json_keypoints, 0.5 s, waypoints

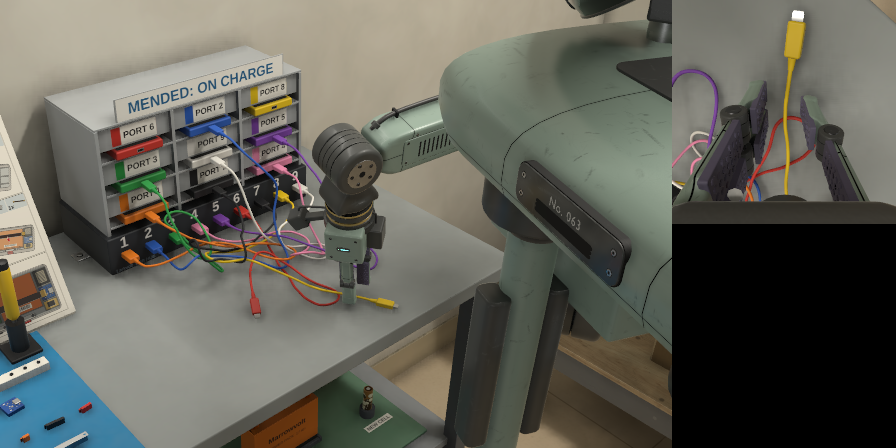R 533 123 31, 23 -14 -96, -82 51 -27, 28. Base. Camera -392 491 737, 80 -29 -52, -33 -94 2
{"arm": {"points": [505.4, 140.4, 146.7, 552.3, 110.7, 37.6, 513.0, 135.3, 24.7]}, "base": [0.0, 0.0, 0.000]}

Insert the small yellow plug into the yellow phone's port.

{"arm": {"points": [530.1, 117.3, 167.9, 546.2, 85.6, 50.2, 500.6, 114.2, 48.6]}}
